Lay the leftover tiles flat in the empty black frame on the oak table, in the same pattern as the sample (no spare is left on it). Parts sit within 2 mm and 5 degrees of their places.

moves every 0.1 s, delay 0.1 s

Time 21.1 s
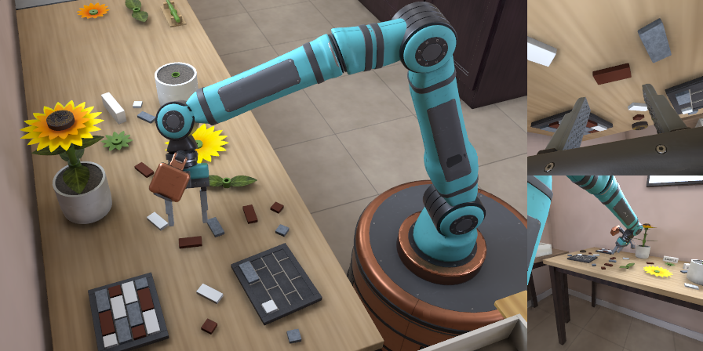C544 R454742462508582444599500514064

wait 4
R502498499
hold
hold
R502507494
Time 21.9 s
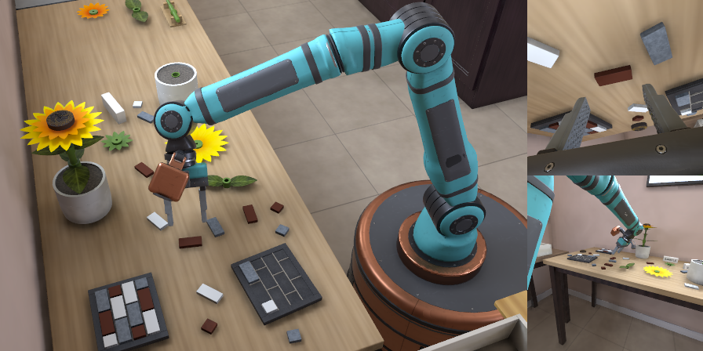C544 R454742462508583444599500514064

R503515489
R503522484
R504523483
R503519486
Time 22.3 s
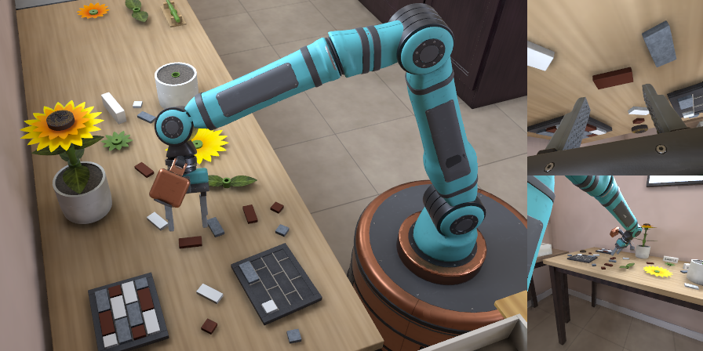C544 R454746459508583444599500514064

R503514490
hold
R502503497
hold
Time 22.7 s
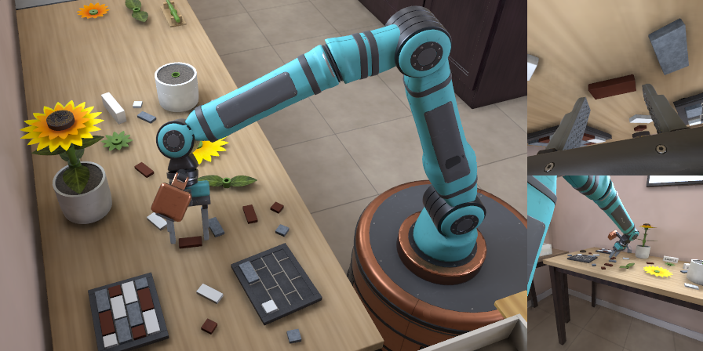C544 R455751456508583444599500514064

R501499499500500500487
R501499499
hold
hold
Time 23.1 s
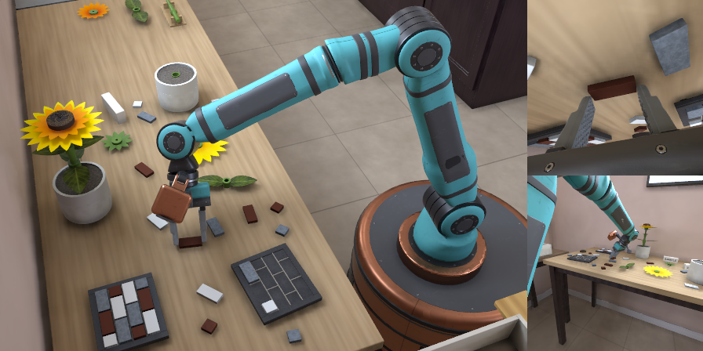C544 R455751456508583444599500514052

R501498500
R501494500
R502487499
R506478496500504501500
R511471490500510501500
R518470484500517501500
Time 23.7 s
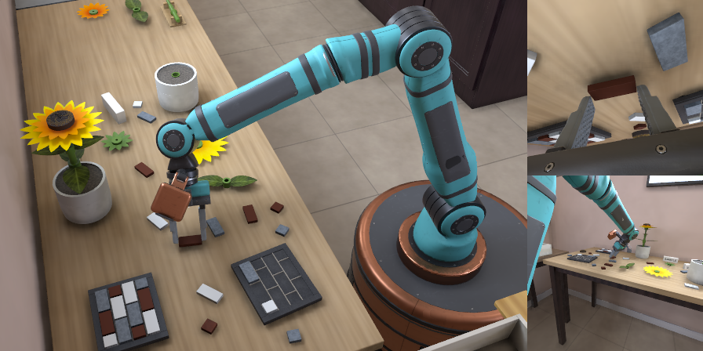C544 R455748455507583444599500512052

R524472478500522500500
R527480475500525500500
R529485472500526500500
R530491472500527500500
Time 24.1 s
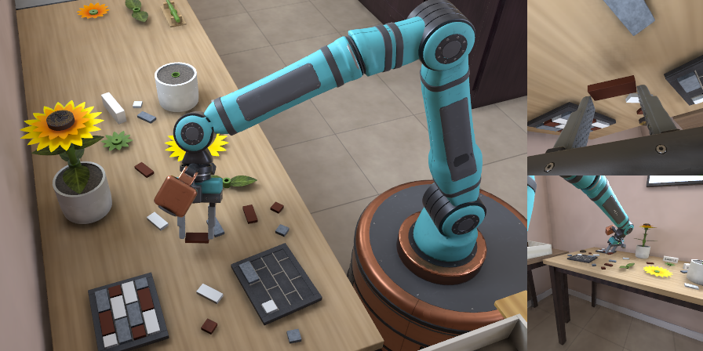C544 R462740449495583444600500491052

R531493472500527501500
R531495472500527501500
R530496472500527501500
R530497472500527500500
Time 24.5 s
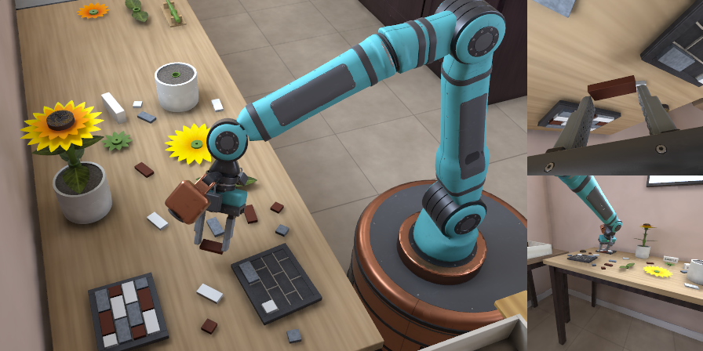C544 R471739441479583448593500463052

R530498472500527500500
R531499472500527500500
R531498472499527501500
R531500473499527501500
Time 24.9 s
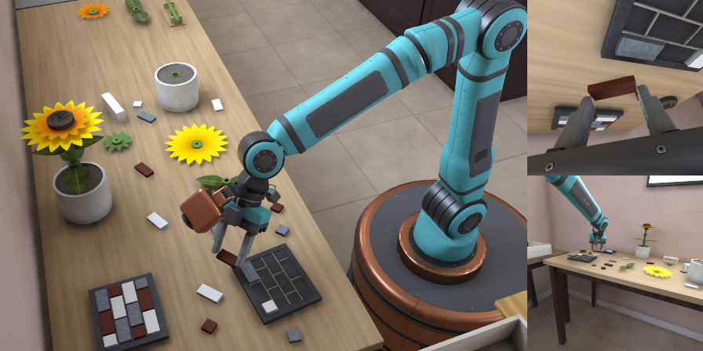C544 R479739433466583456579500439052

R531500473499526501500
R529502475500524500500
R526504477500522500500
R521507482500519500500
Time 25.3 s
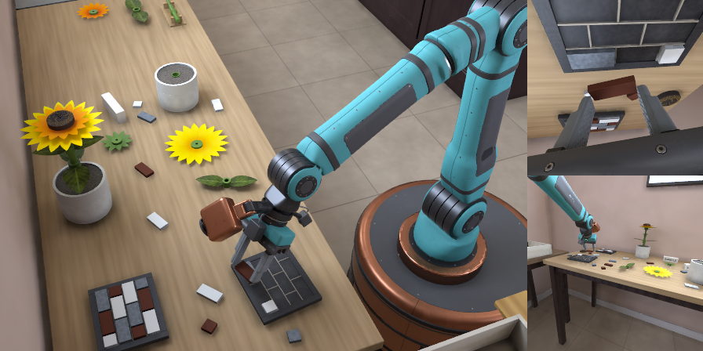C544 R488739425455583467560500420052

R516511487500515500500
R510512492500510500500
R505513496500507500500
hold
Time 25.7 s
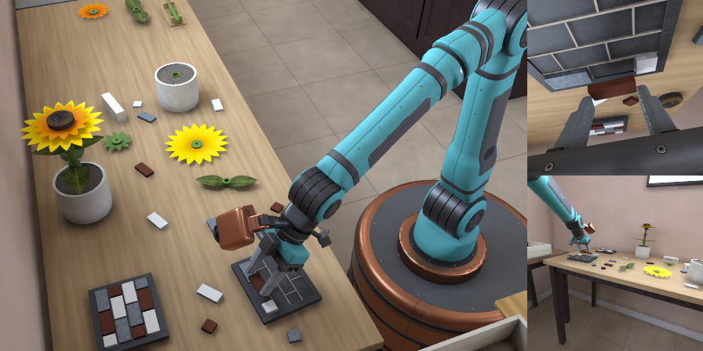C544 R493743420450583474547500412052

R501505500
hold
hold
hold
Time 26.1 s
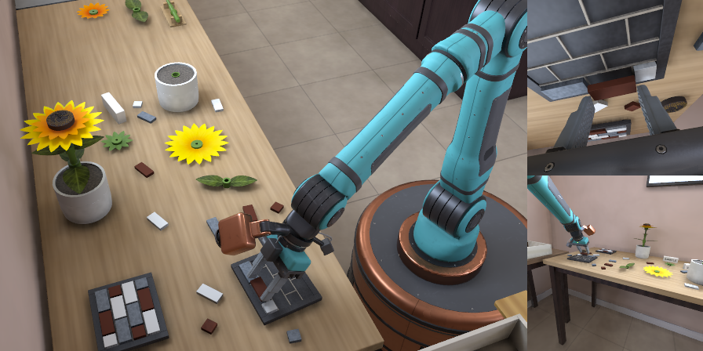C544 R493745420450583475545500411052

hold
hold
R501499501
R500499502
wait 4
R501502501501500497500
R500505501502500494500
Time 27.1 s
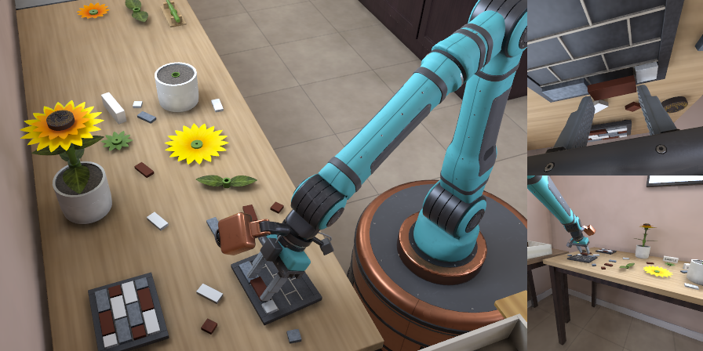C544 R493745420450583475545500410052

R500507501503500493500
R500507500
R500505500
R500503500
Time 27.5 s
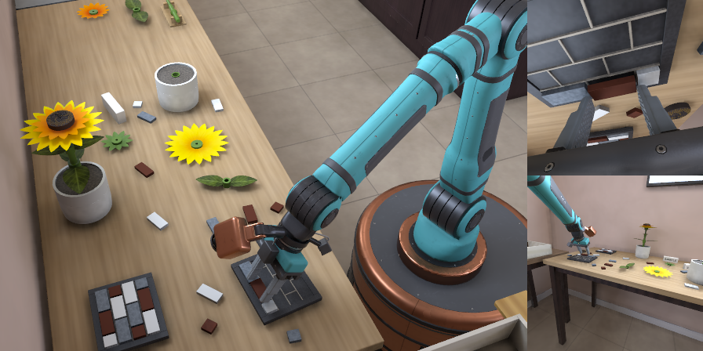C544 R493747421455586478545500411052

hold
hold
hold
R500499501500500500507
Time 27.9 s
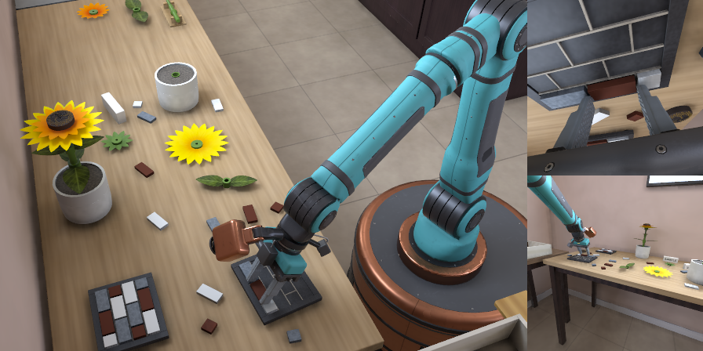C544 R493748420455587478545500411052

hold
hold
hold
R500496500
R501490500
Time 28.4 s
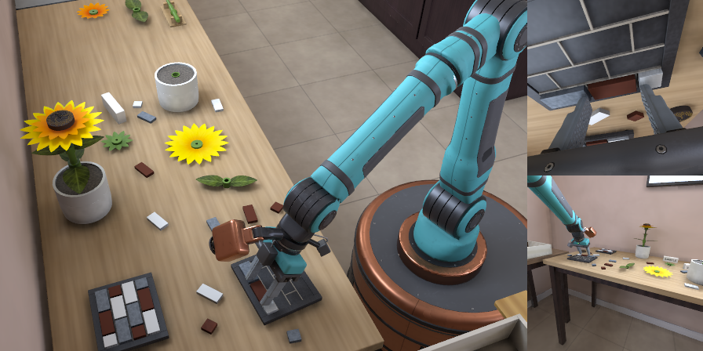C544 R493748421455587478545500411059

R497484506500503500504
R492480517500509500500
R484479531500515500500
R478480542500520500500
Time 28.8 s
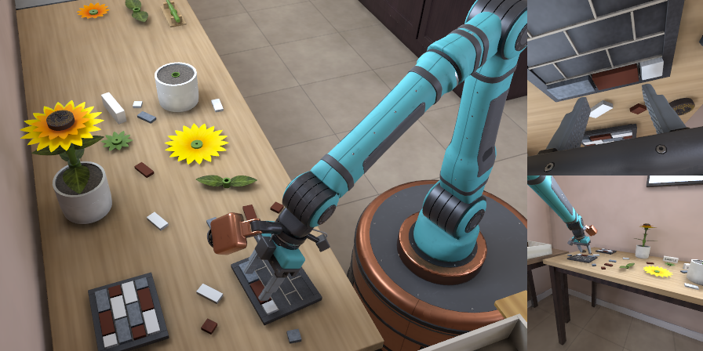C544 R491743424454587481539500408063

R474482550500524500500
R471485554500526500500
R471489555500527499500
R471492556501527499500
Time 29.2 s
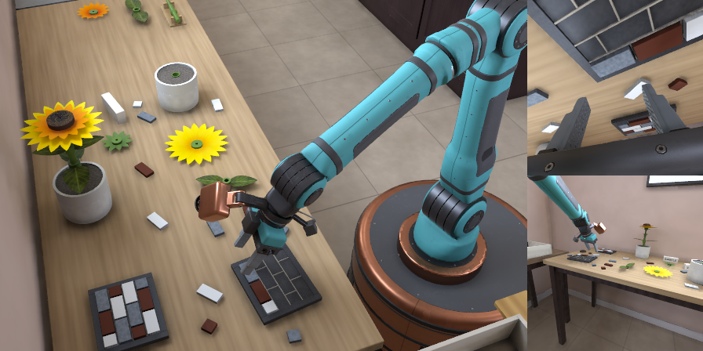C544 R482738439451587492515499401063

R471494556501527499500
R471495556501527500500
R471496556501527500500
R472497556501527500500
